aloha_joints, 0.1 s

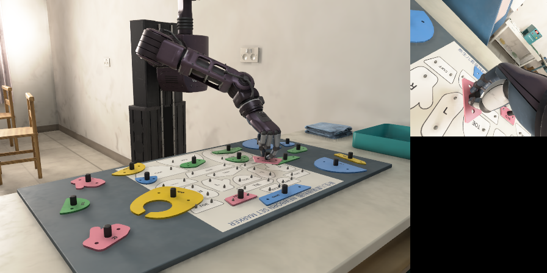R joints 99 55 -121 92 56 -46 71, 575 -304 77, 0 0 -100, 97 -24 0, 7, tips 13 27 104, 20 46 106, 6 48 106, -8 34 51, -18 33 46. Torso joints 636. Base. Camera 954 -1123 333, -57 79 -23, 81 58 0
[1.722, 0.968, -2.119, 1.610, 0.975, -0.810, 1.238, 0.09, 0.013, 0.027, 0.104, 0.020, 0.046, 0.106, 0.006, 0.048, 0.106, -0.008, 0.034, 0.051, -0.018, 0.033, 0.046, 0.636, 0.000, 0.000, 0.000]

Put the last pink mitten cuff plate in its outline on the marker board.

[1.737, 0.935, -2.152, 1.556, 1.069, -0.682, 1.034, 0.00, 0.014, 0.034, 0.103, 0.019, 0.043, 0.105, 0.005, 0.043, 0.104, -0.008, 0.034, 0.051, -0.018, 0.034, 0.045, 0.636, 0.000, 0.000, 0.000]
